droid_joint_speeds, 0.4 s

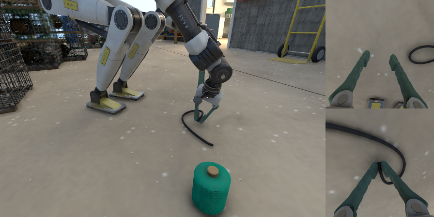R joints 78 -11 -10 11 -17 -52 125, 541 -68 36, -23 19 -95, -96 11 26, 8. L joints 44 8 -23 84 -27 -76 54, 483 178 118, 1 0 -100, 8 -100 0, 58. Torso joints 14. Camera 658 -706 402, -38 81 -44, 91 42 -1

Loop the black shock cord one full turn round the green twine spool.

[0.00, 0.00, -0.01, 0.00, -0.01, 0.00, 0.01, 0.79, 0.00, -0.01, 0.00, 0.00, 0.00, -0.02, 0.00, 0.51, 0.000]
